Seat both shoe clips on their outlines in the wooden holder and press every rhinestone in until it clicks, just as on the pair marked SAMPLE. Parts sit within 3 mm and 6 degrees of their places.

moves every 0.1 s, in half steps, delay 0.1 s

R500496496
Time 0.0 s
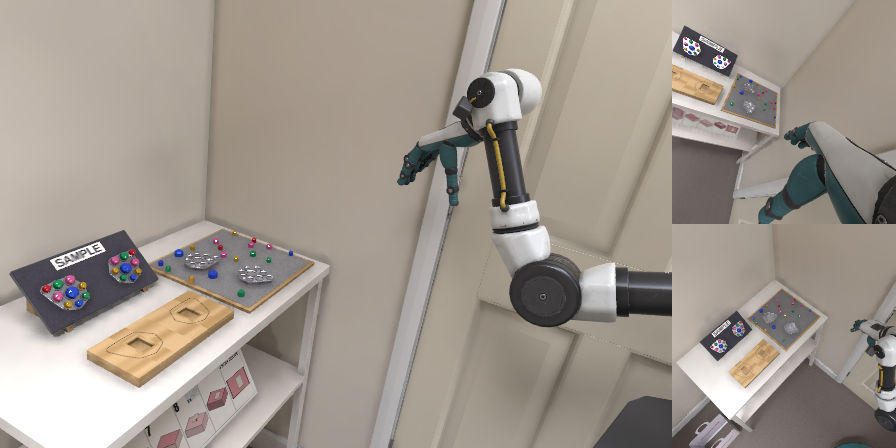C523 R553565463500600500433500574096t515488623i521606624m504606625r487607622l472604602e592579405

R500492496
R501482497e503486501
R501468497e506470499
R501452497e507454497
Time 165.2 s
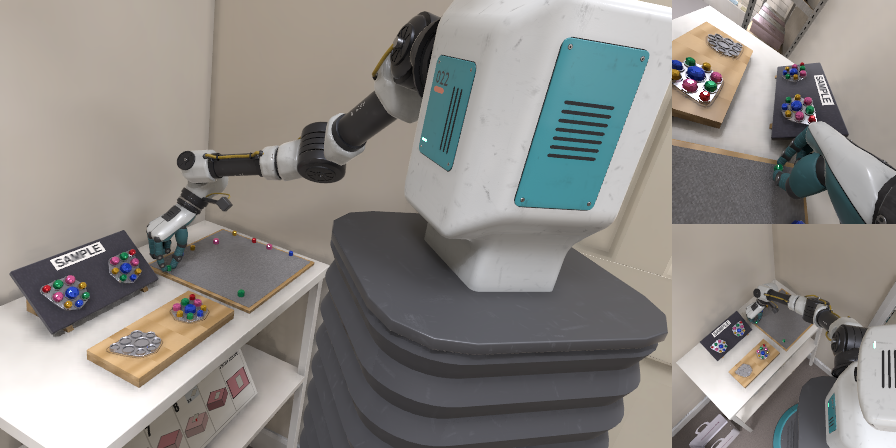C523 R424641497500600500427500432001t515534624i516556626m506544566r490540559l479540553e504559481

R503468488m500501498r499501498l500501499
R506466480500504500500
R508466470500508500500
R513470452500512500500
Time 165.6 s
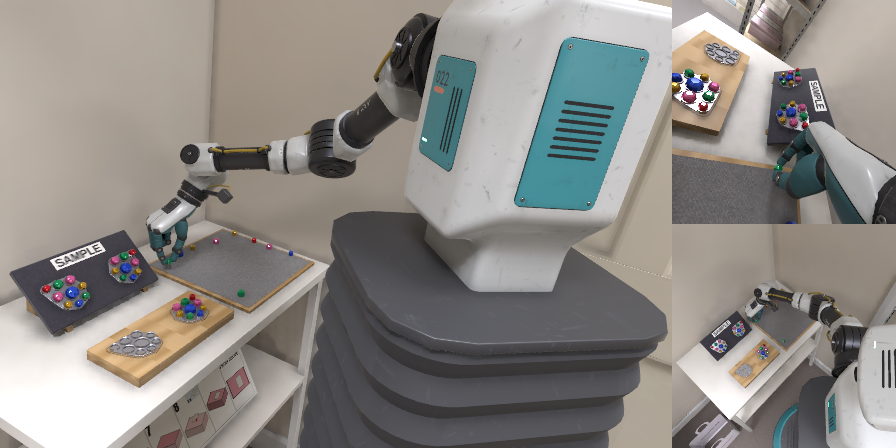C523 R424636496500600500426500433001t515534624i516555626m507545564r490542557l478541552e509557485

R516476433500516500500
R523486401500524500500
R528494373500532500500
R531498356498534501500
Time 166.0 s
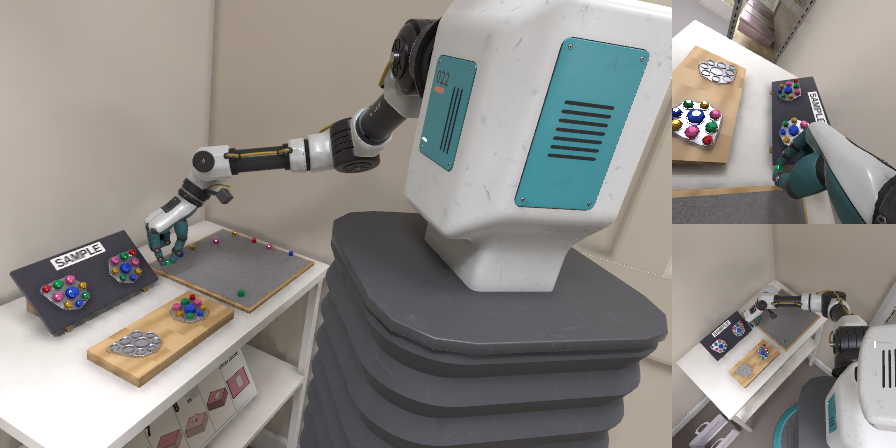C523 R428631483500600501419501442001t515534624i516555626m507545563r490542556l478541551e521556490

R528496355498536501500
R528496360500536500500
R526496365501536502500
R524496379501532502500
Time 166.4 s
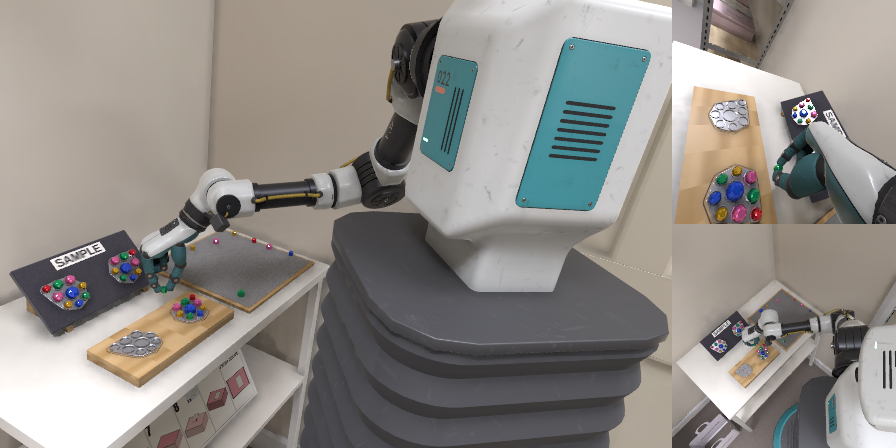C523 R434631455500600500407500463001t515534624i516555626m507545563r490542556l478541551e534571477

R521498396500526500500
R514498421502520499500
R511500442500514500500
R508506464500508500500
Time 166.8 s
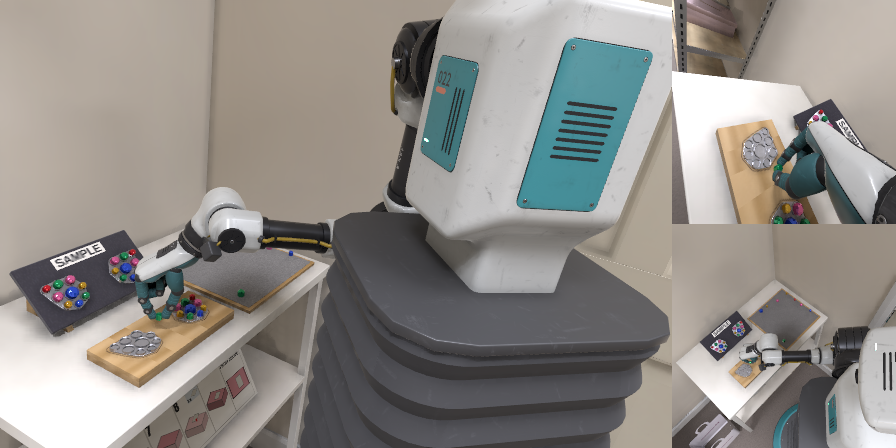C523 R439631434500600500402500481001t515534624i516555626m507545563r490542556l478541551e541585450

R503516479
R502522490502502499500
R500524496
R501518497500500500500
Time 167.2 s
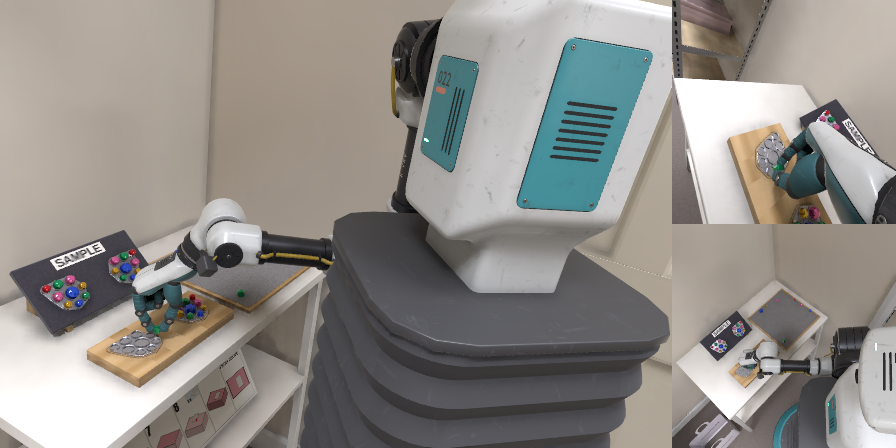C523 R440633429500600500401500485001t515534624i516555626m507545563r490542556l478541551e543587441

hold
hold
hold
hold
hold
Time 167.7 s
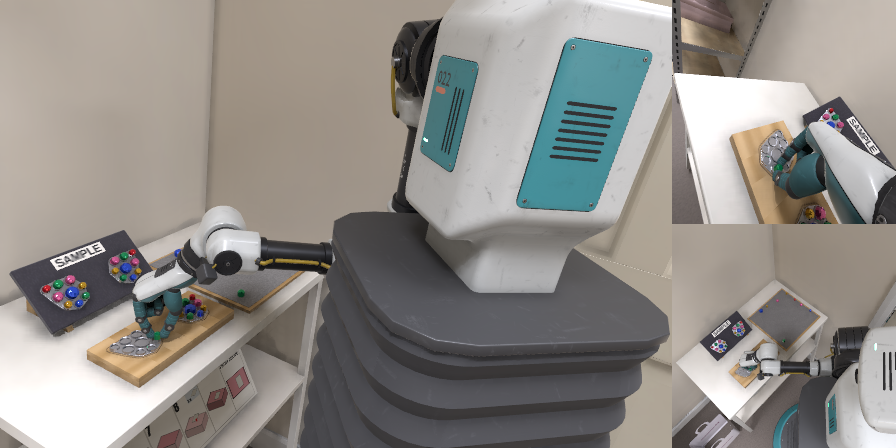C523 R440636429500600500401500485001t515534624i516555626m507545563r490542556l478541551e543587441

R497498499
hold
R497498499
hold
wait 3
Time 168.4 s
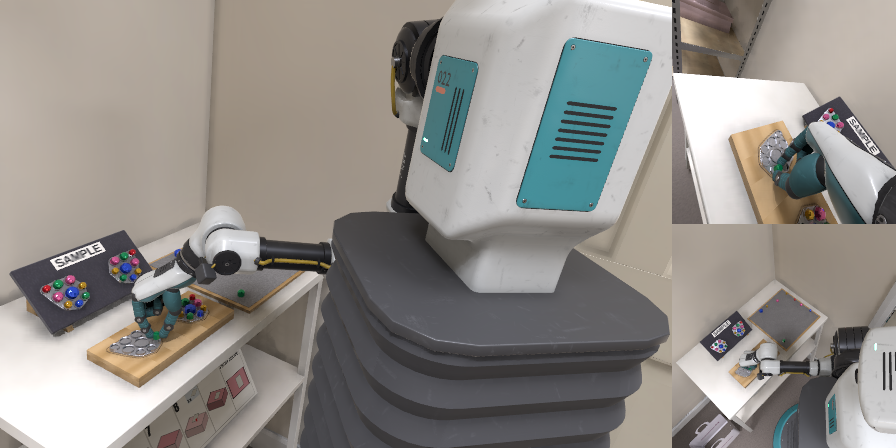C523 R439636429500600500401500485001t515534624i516555626m507545563r490542556l478541551e543587441

hold
R499500498
R499504498
R499504498
R499502498
R499502498
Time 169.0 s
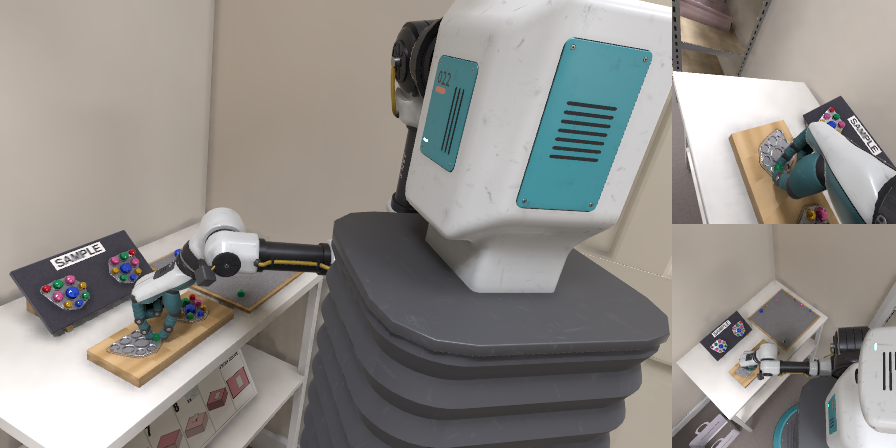C523 R439637429500600500401500485001t515534624i516555626m507545563r490542556l478541551e542587441

hold
hold
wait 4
Rt501506499i501494498r500501500
Rt500499500i500499500r500500499
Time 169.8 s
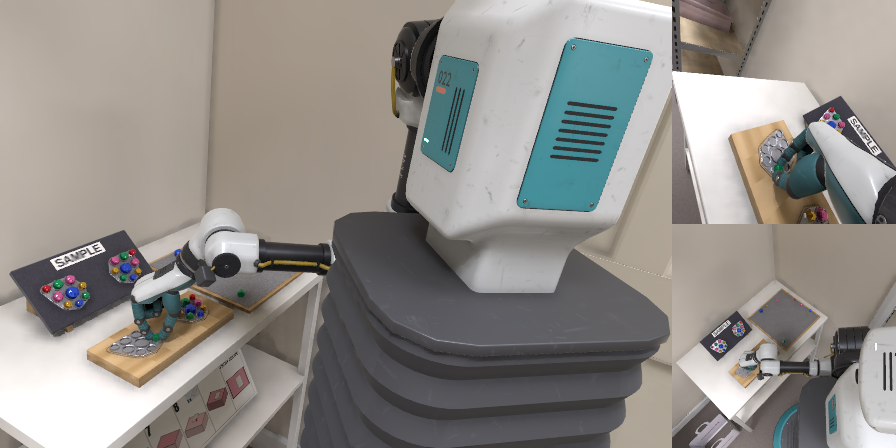C523 R439637429499600500401499485001t515534624i516555626m507545563r490542556l478541551e542587441

Rt500498500i500502500r500499500
Rt500497500i499505500r500499500
Rt500494500i499511500m500500502r500499502l500499502
Ri499512500m500499505r500499504l501497503
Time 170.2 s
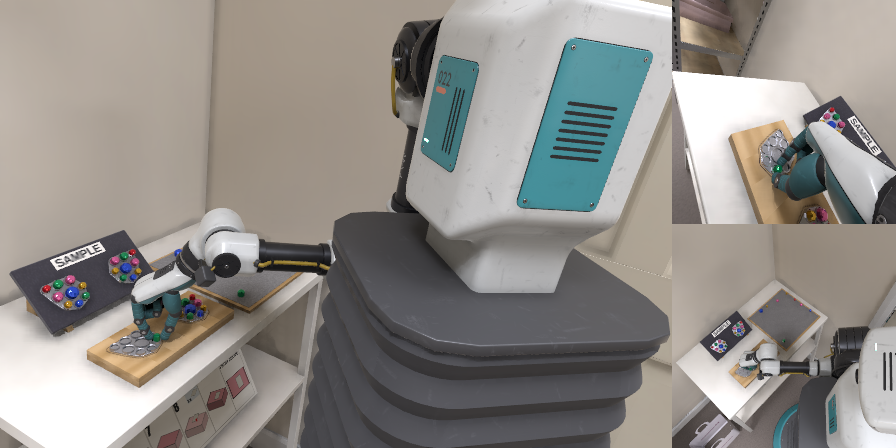C523 R439637429499600500401499485005t515530625i516556625m507545563r490541556l478541551e542587441

Rt500499500i499511500m500499504l501499505
Rm500498505r500500506l500499503
Ri499501500m500499504l500500502
Ri500497500m500499504r500500504l500500502
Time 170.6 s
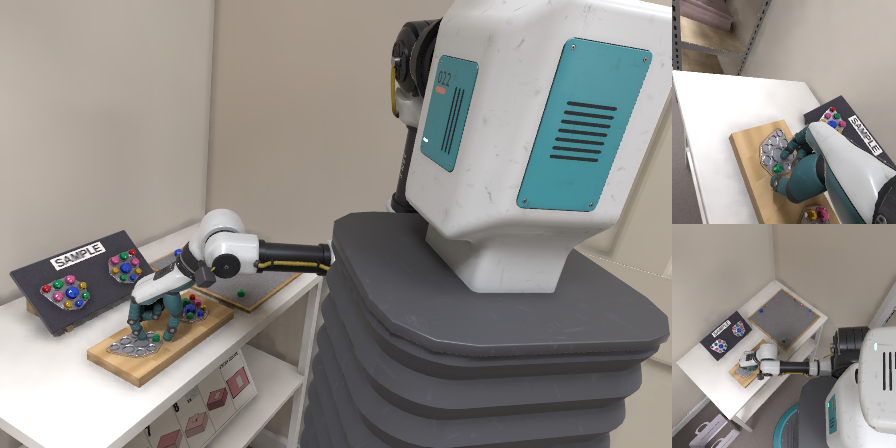C523 R439638429500600500401500485014t515527625i515568625m507544568r490540560l479539555e542587441

Ri500496500
Rm500500502r500500502l501500502
hold
R499494498m500501502l500500502
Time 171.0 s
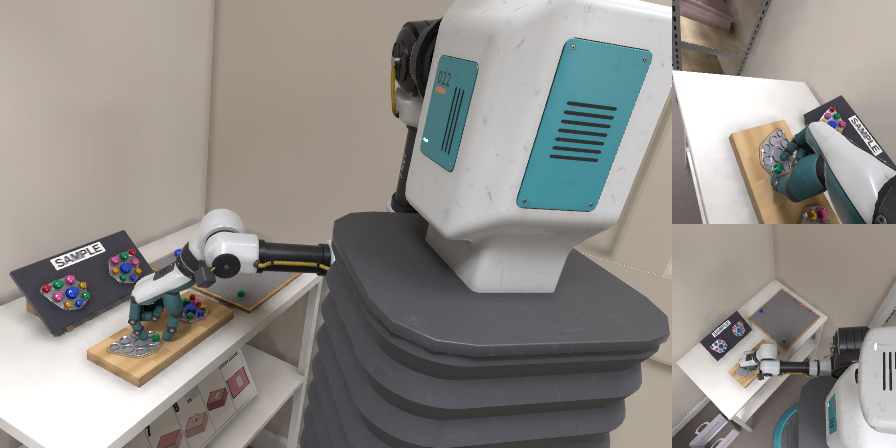C523 R439638429500600500401500485011t515528625i515566625m507542573r490540566l479539558e542587441

R499478498l500500501
R500464500500502500500
R506466508500508500500
R513480523500516500500
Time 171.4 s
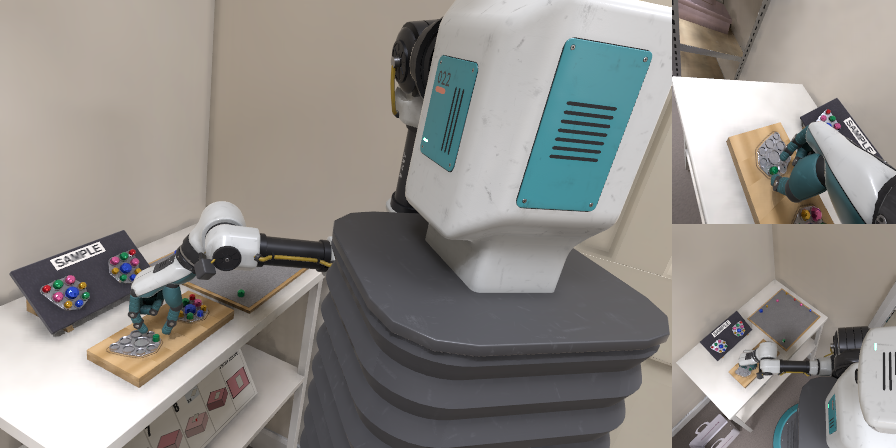C523 R439633429500600500401500486012t515528625i515566625m507543574r490540566l478539559e542587441

R524490542500530500500
R533494562500544500500
R545498585502560499500
R552498599502570499500
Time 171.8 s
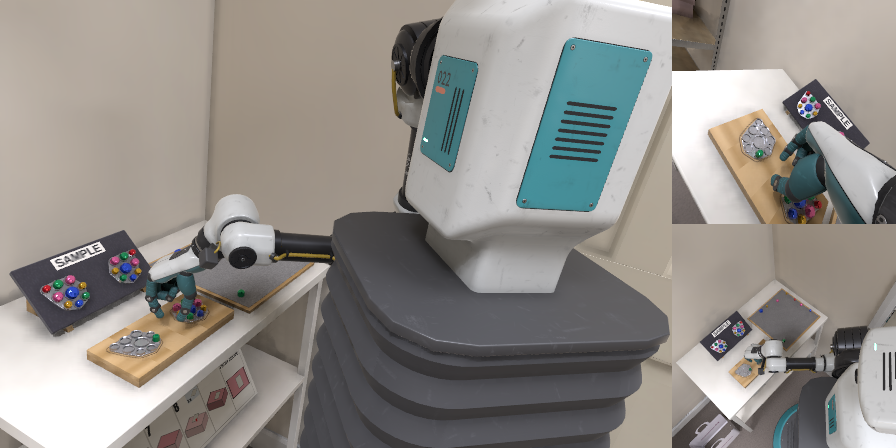C523 R444632439500600499400500510012t515528625i515566625m507543574r490540566l478539559e547585447

R556498609500576500500
R559500614500580500500
R559502614502580499500
R559504616502580499500
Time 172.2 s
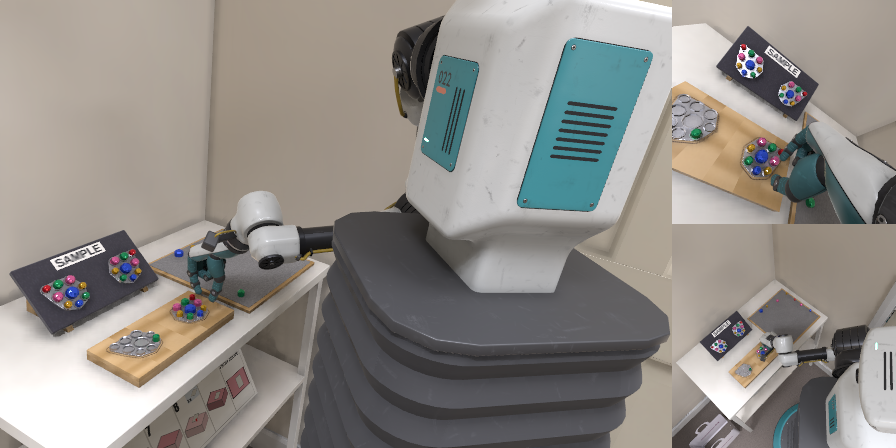C523 R456632462499600499419500558012t515528625i515566625m507543574r490540566l478539559e555578461

R559512616502582499500
R559518616501582497500
R559514616501582497500
R560506618501582497500
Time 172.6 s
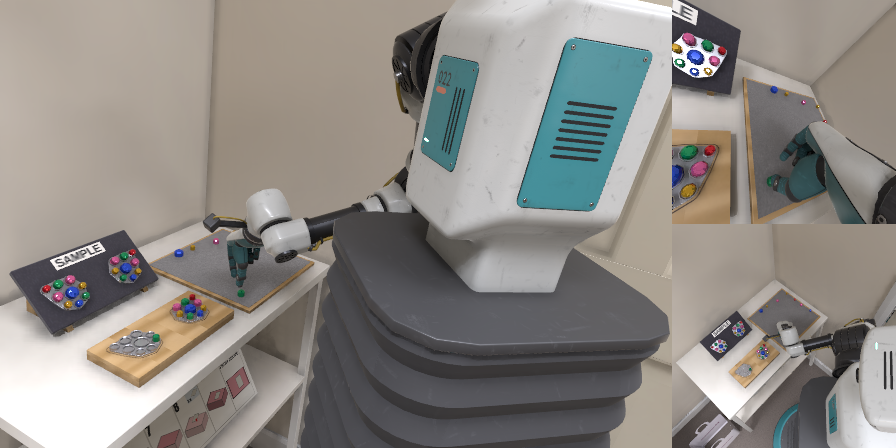C523 R467635485499600499461501592012t515528625i515566625m507543574r490540566l478539559e555569476

R560502618501582497500
R559500616501582497500
R559498616501582497500
R559496616501582497500
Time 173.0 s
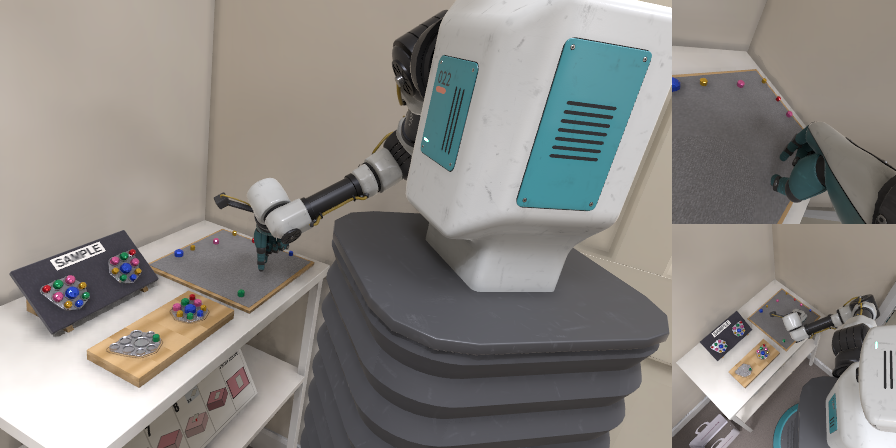C523 R477636505499600499509501600012t515528625i515566625m507543574r490540566l478539559e549554491

R556496609501576497500
R550494596501568497500
R538494575500554500500
R529494553500540500500
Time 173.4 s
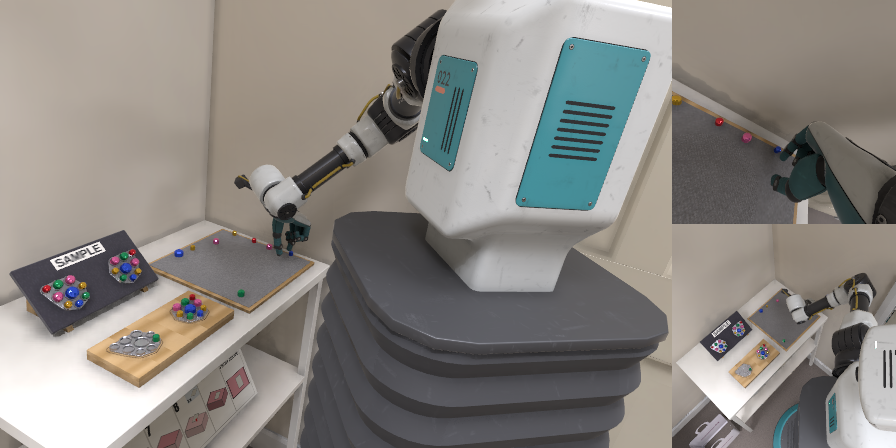C523 R489636530500600500561500579012t515528625i515566625m507543574r490540566l478539559e539539501

R519498533500524500500
R510504517499514498500
R505504506
R502500499502502499500
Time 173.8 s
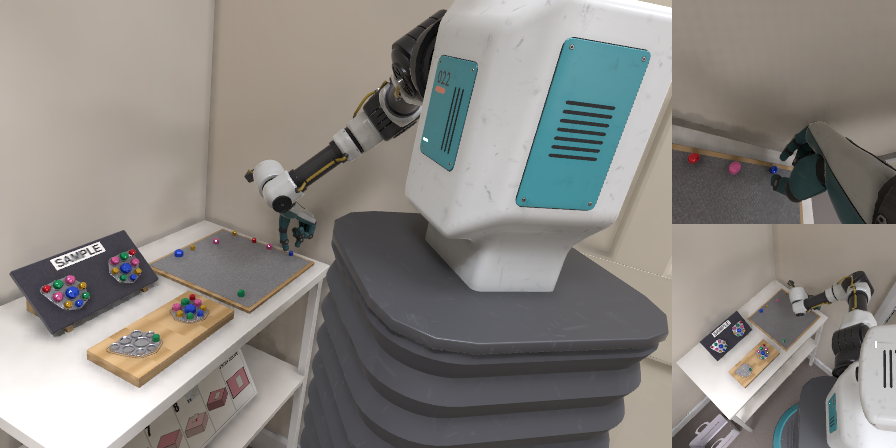C523 R493637536499600500573501568012t515528625i515566625m507543574r490540566l478539559e536537502

hold
hold
R499494498
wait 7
R501494497
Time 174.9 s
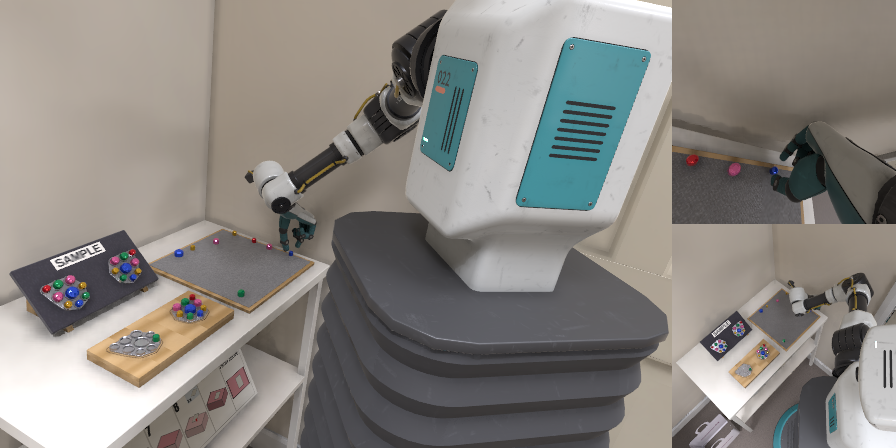C523 R493637536500600500574500568012t515528625i515566625m507543574r490540566l478539559e537539501

hold
R498494496
hold
hold
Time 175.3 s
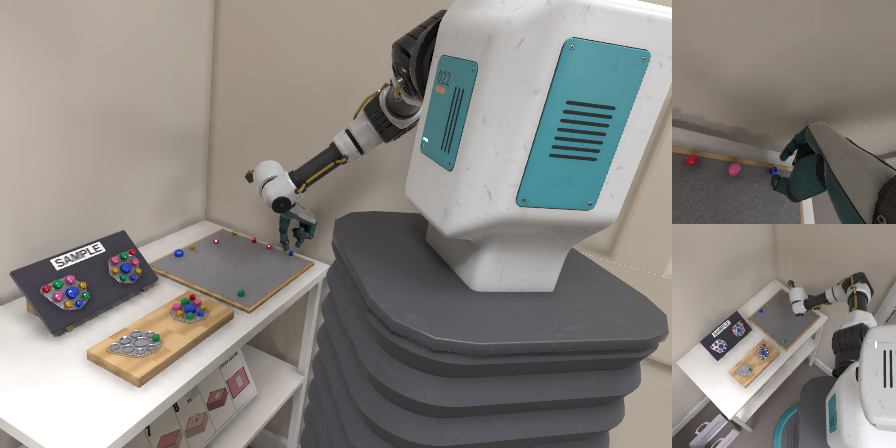C523 R493637536500600500574500568012t515528625i515566625m507543574r490540566l478539559e537538501

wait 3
R501506497
R500516496
R502518495
R500512496
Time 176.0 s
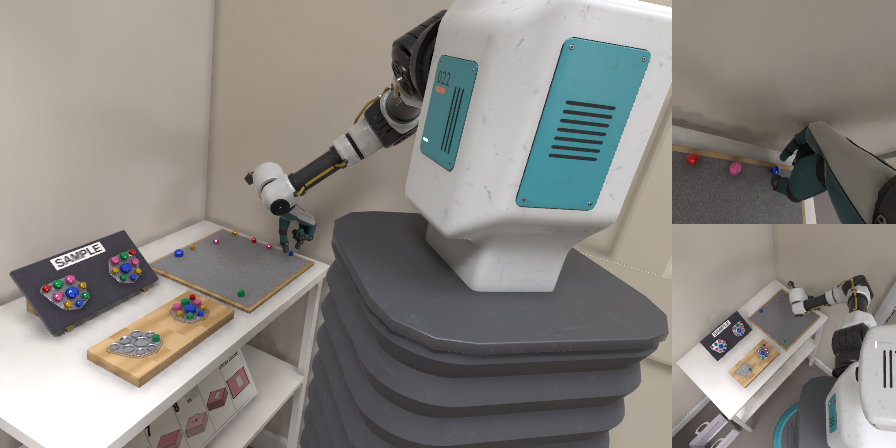C523 R493639536500600500574500568012t515528625i515566625m507543574r490540566l478539559e538542500

R499506498500500500500
hold
R499496498
hold
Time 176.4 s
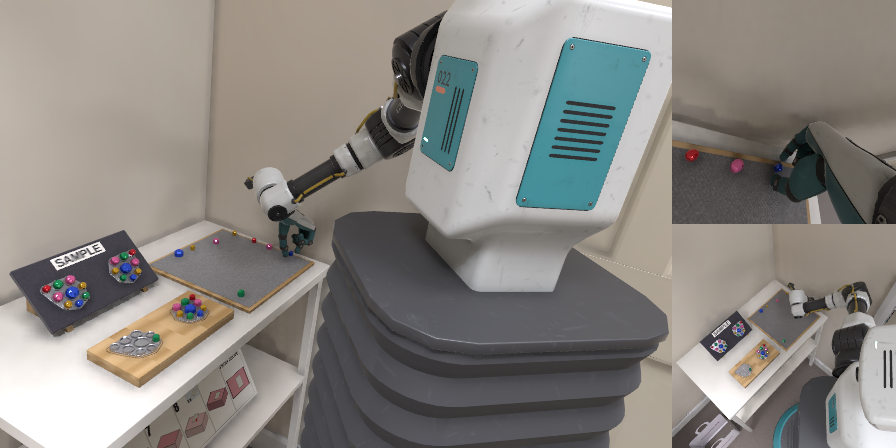C523 R493641536500600500574500568012t515528625i515566625m507543574r490540566l478539559e538546498

hold
Rt500507499i500495500
hold
Rt500506500i500495500
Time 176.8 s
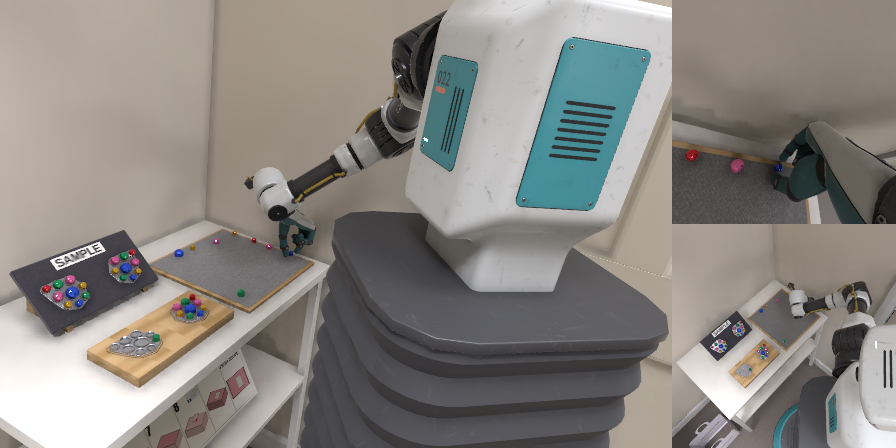C523 R493641536500600500574500568010t515529625i515565625m507543574r490540566l478539559e538546498

Rt500504500i500495500
Rt500503500i500495500
Rt500501500
Rt501504498i501496498r500500499
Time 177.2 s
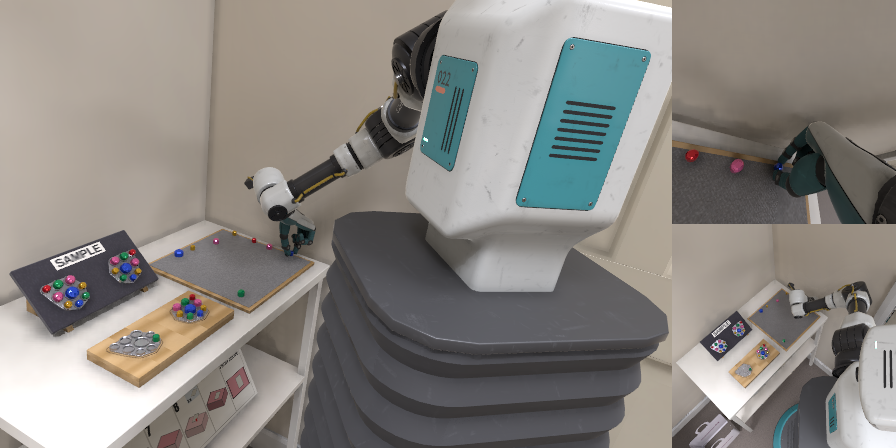C523 R493641536500600500574500568001t515535625i516559626m507543574r490540566l478539559e538546498

Rt501509497i501492497m500500497r500500497l501500498
Rt501513496i502490496
Rt501511497m500500497r500500497l501500497
Rm500500497r500500497
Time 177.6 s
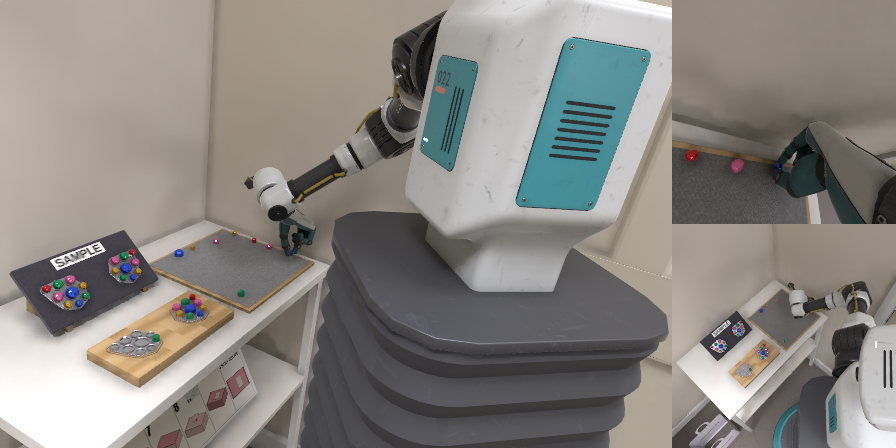C523 R493641536500600500574500568000t515536624i516558625m507543572r490540564l479539558e538546498

Rm500500497r500500497l501500497
R499486498m500500497r500500497
R498478496500498500500
R496470491500494500500m500500497r500501497l500500498
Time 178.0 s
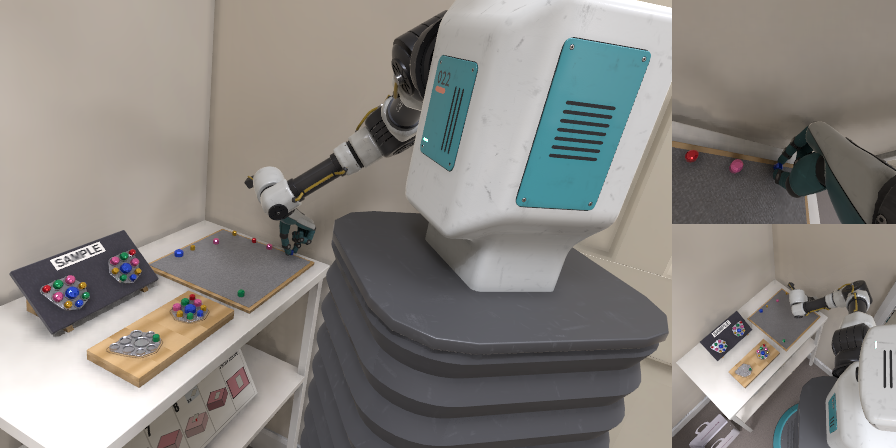C523 R493640536500600500574500568000t515536624i516558625m507544568r490540560l479539554e538545498

R490470478500488500500
R481476458500474500500m500500497r500501498l500501498
R471486436499458498500
R459492411499440498500m500501498r500501499l500501499
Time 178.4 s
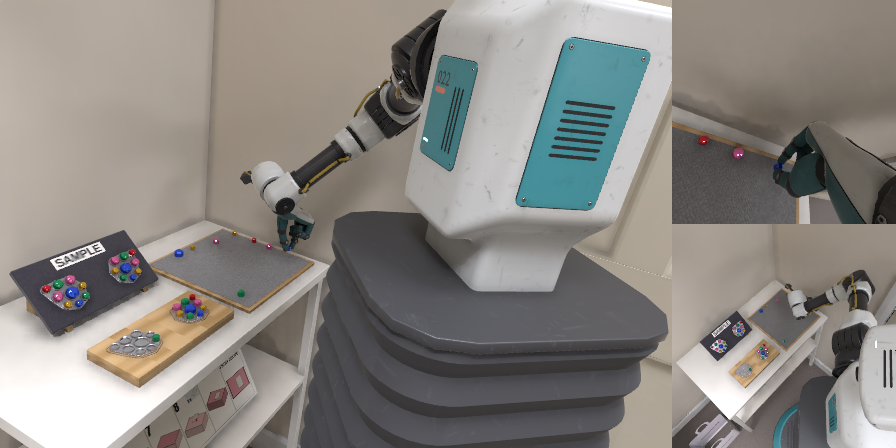C523 R490636531500600500564500577000t515536624i516558625m507544565r490541558l479540552e537536502

R449496393500426500500
R442496382501418502500
R439498376501414502500m500501499r499501499l500501499
R437498372500412500500
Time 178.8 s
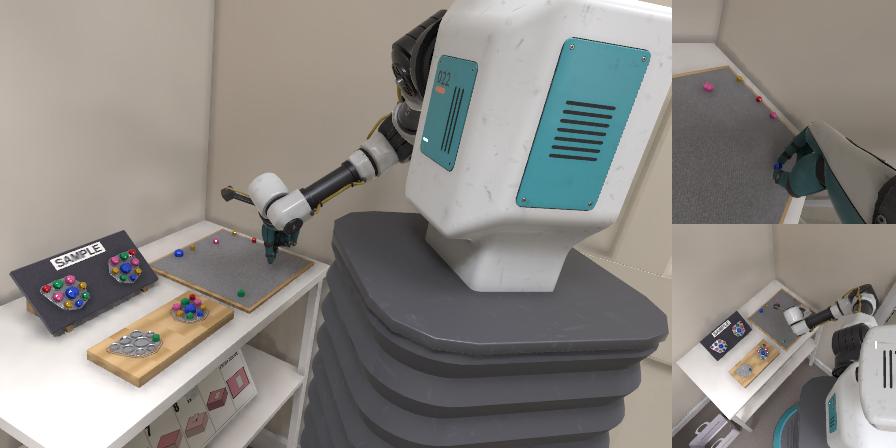C523 R481635510500600500519500598000t515536624i516558625m507545564r490542557l479540552e546547497

R437498372500412500500
R437490372501412502500
R437482372499412503500
R437480372498412501500
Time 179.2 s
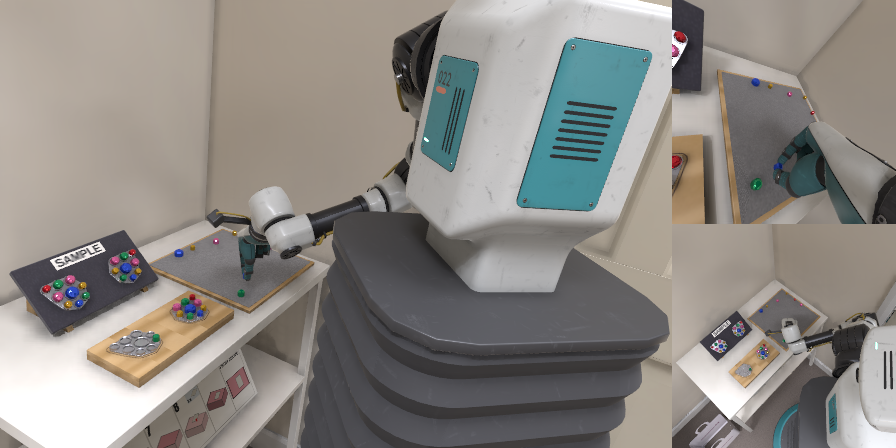C523 R470634488501600500467500594000t515536624i516558625m507546563r490542556l478541551e555565480

R436484375500412500500
R436490373500412500500
R437496371498410501500
R437498372498412501500
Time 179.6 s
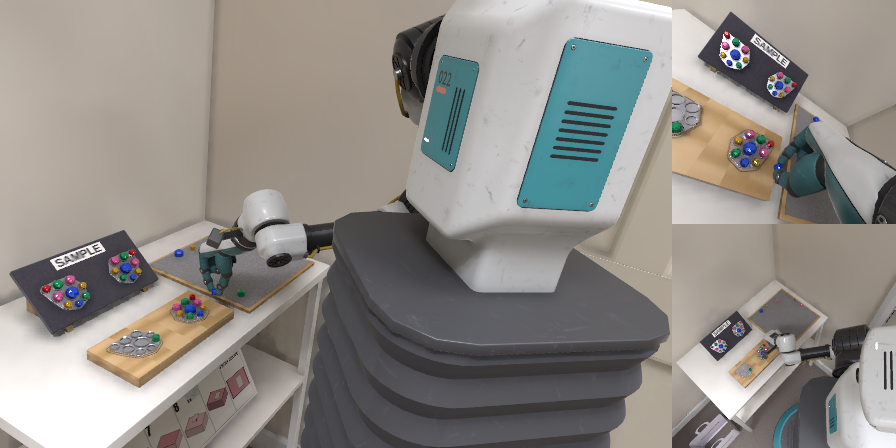C523 R458631463501600501419500559000t515536624i516558625m507546563r490542556l478541551e557576464

R438500374498412501500
R442500382498418501500
R447498392498426501500
R458498413498440501500
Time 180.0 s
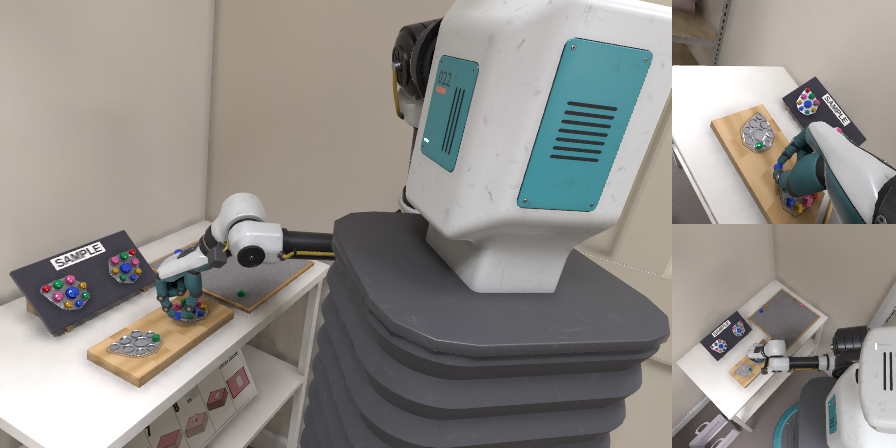C523 R445631436500600501400501498000t515536624i516558625m507546563r490542556l478541551e550584449

R468500435498454501500
R481506458498470501500
R488510475498484501500
R496518486497492499500
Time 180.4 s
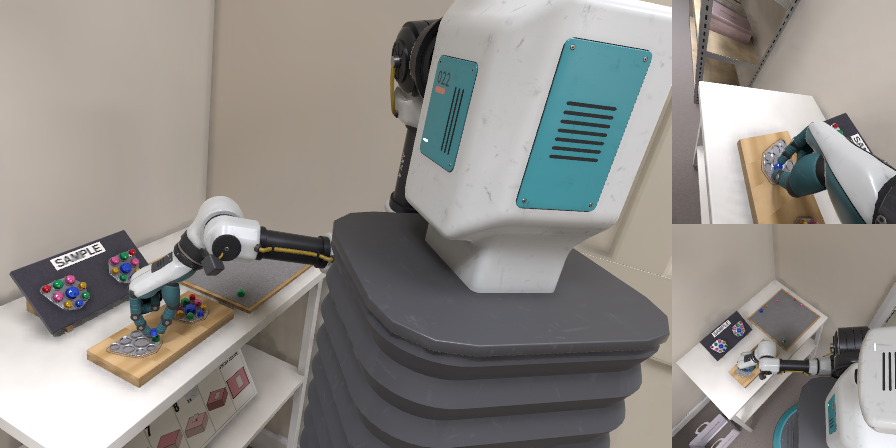C523 R440632425500600501405500470000t515536624i516558625m507546563r490542556l478541551e542587441

R498522495
R501516497t502511497r500501499
hold
hold
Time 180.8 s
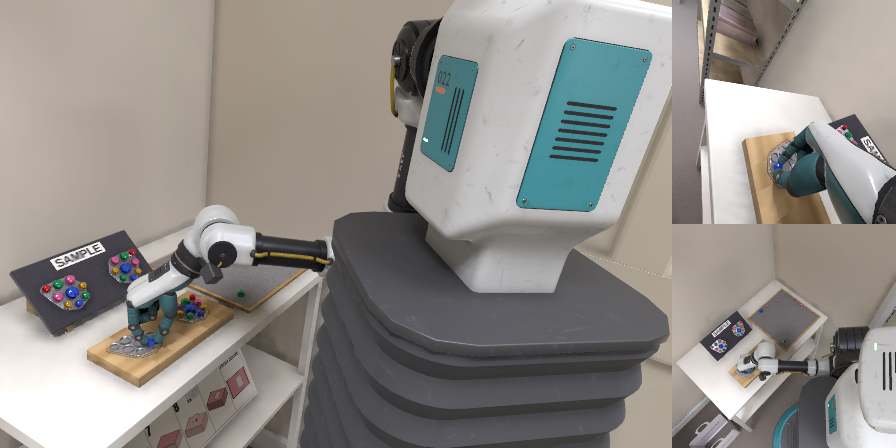C523 R439636424500600500405500468000t515536624i516558625m507546563r490543556l478541551e541587440

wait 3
R499498498
R498500501
hold
hold
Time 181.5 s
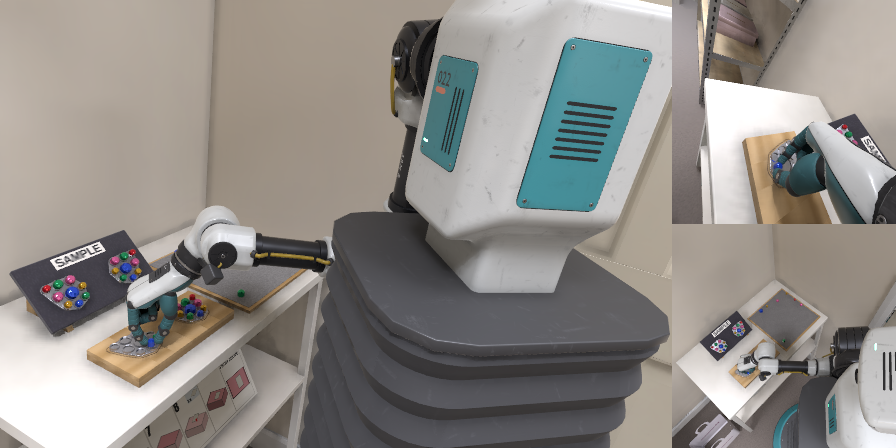C523 R439636424500600500405500468000t516537624i516558625m507546563r490543556l478541551e541587440

hold
R501498497
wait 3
R499500498
R500502500
R500504500501502502500
hold
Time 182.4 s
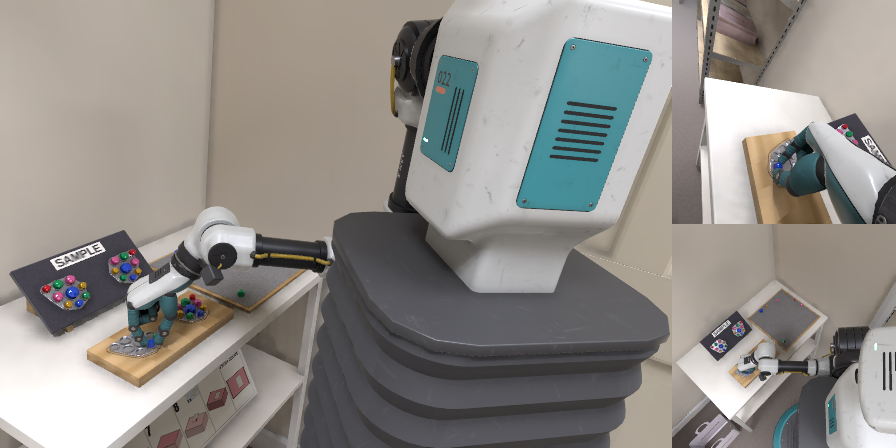C523 R439636424500600500405500468000t516537624i516558625m507546563r490543556l478541551e541587440

R501502497
hold
hold
R499500498
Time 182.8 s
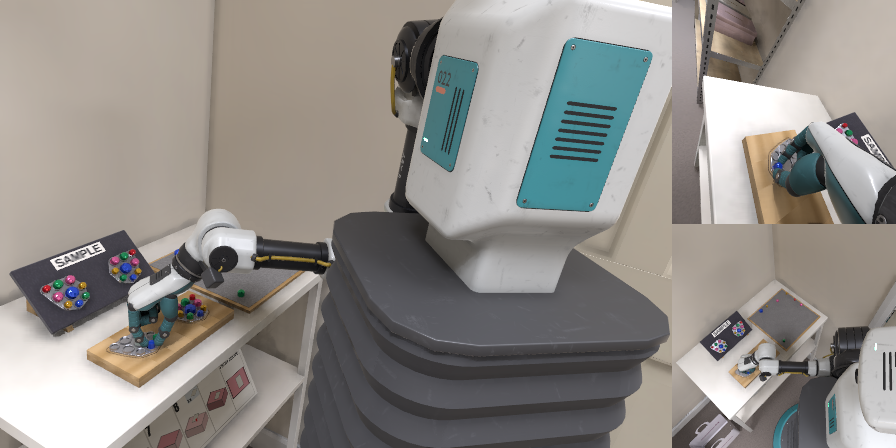C523 R439637424499600500405499469000t516537624i516558625m507546563r490543556l478541551e541587440

hold
hold
hold
Rt501505498i501495498
Rt499500500i500499500
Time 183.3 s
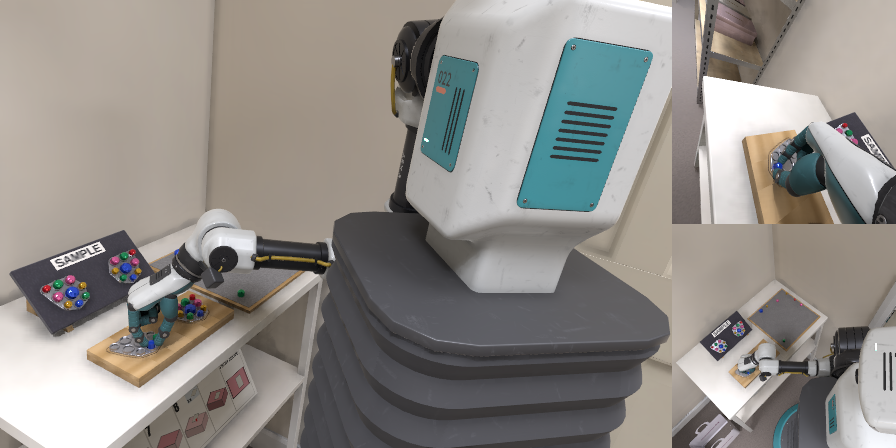C523 R439637424499600500405499469000t516536624i516558625m507546563r490543556l478541551e541587440

Rt500498500i500502500
Rt500496500i499504500
Rt500494500i499508500m500500502r500499502l500499501
Rt500494500i499509501m500498507r500498506l501498505
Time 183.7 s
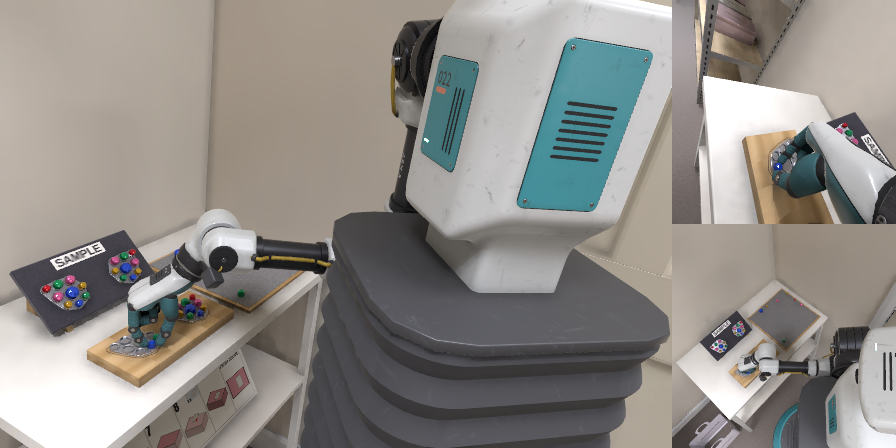C523 R439637424499600500405499469004t515533625i516559625m507545563r490543556l478541551e541587440

Rt500496500i499508501m499499504r500499504l500499504
Rt500499500i499507501m499499506r500497504l500499503
Rm499500505r500498504l500499504
Ri499505500m500500505
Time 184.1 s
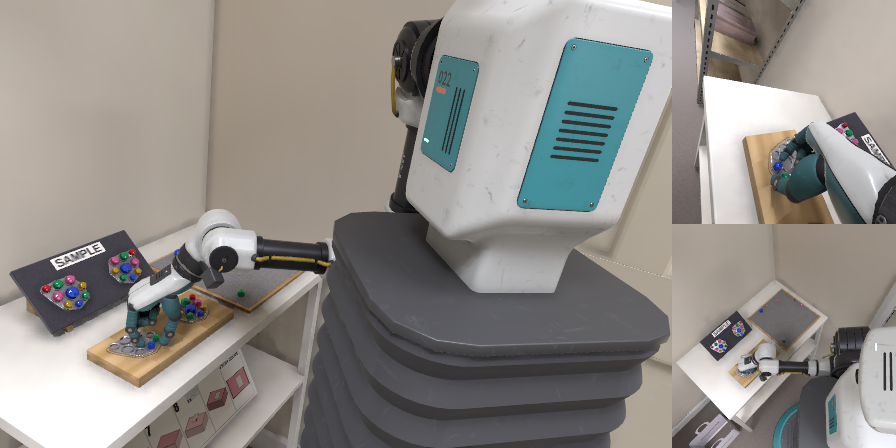C523 R439637424499600500405499469012t515528625i516566625m506544568r490541561l478540555e541587440

R499500498l501500503
Ri499502500m500500502r500501502
Rl501500501
R499496498
R499480498i499501501r500500501
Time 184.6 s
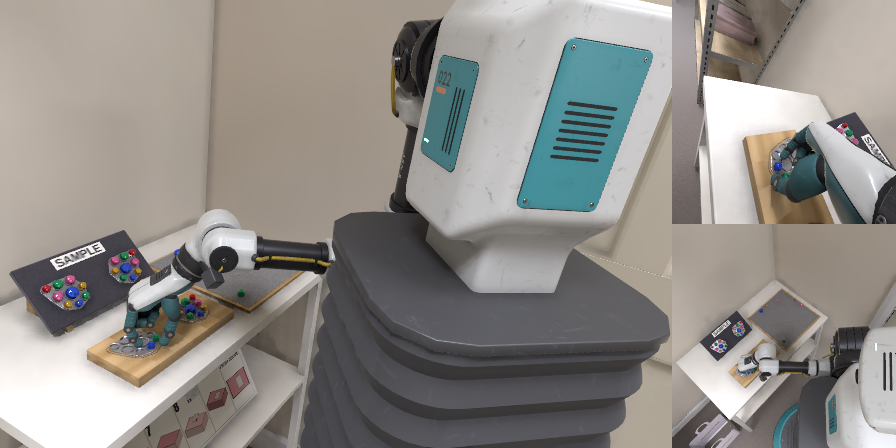C523 R440637424499600500405499469013t515528625i515568625m506543574r490540565l479539559e541587440

R498464501i499500501
R498464510i500496500
R498474525
R496486550
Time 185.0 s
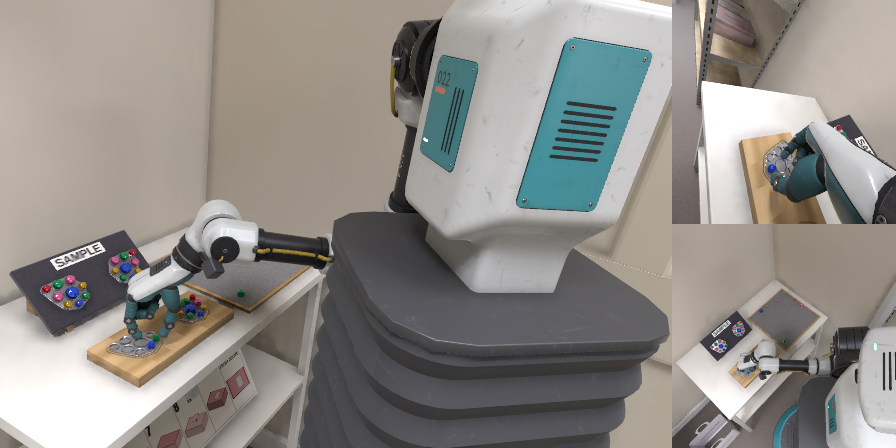C523 R439632425499600500405499469013t515528625i514569626m506543574r490540566l479539559e541587442

R495492577500502500500i500498500
R493498604
R491498625500504500500
R490498637500504500500
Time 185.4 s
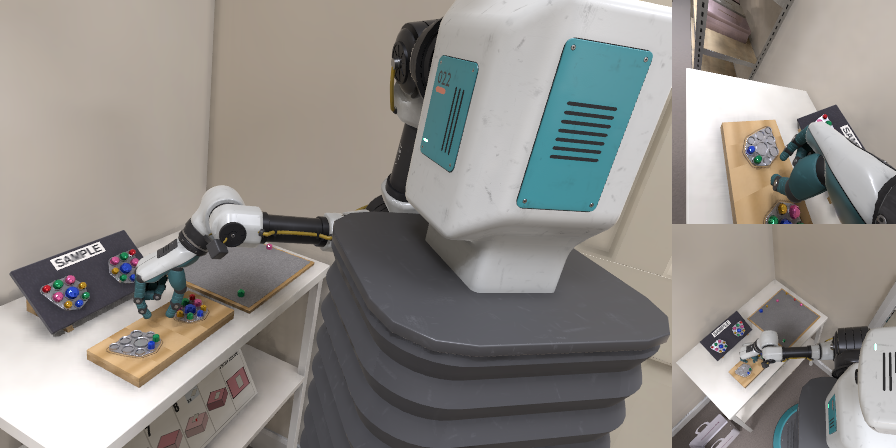C523 R438631440499600500405499470012t515528625i515566626m506543574r490540566l479539559e540581461

R490496641500504500500
R490496643500504500500
R489496644502504499500
R489496646502504499500
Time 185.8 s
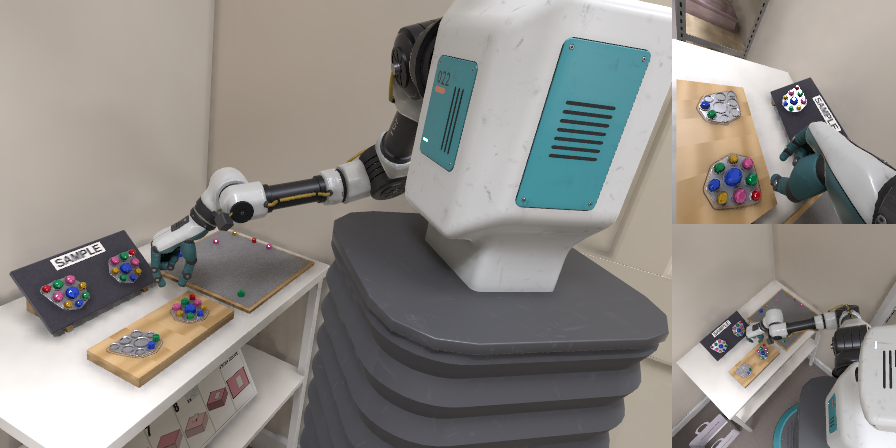C523 R436631468500600499404500472011t515528625i515566626m506543574r490540566l479539559e536562486

R489496644500506500500
R489496646
R490496643503504501500
R490496632503504501500
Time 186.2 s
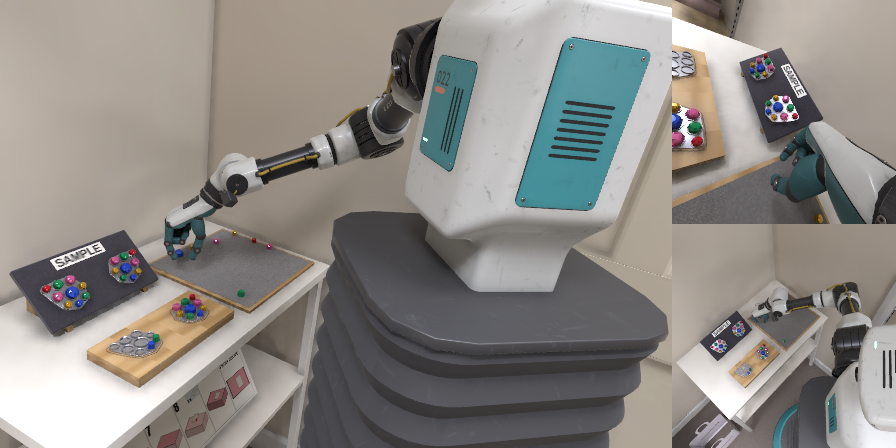C523 R433631497500600499403500475011t515528625i515566626m506543574r490540566l479539559e528547497

R492498613500504500500
R493500582
R496506554
R499514531502502499500
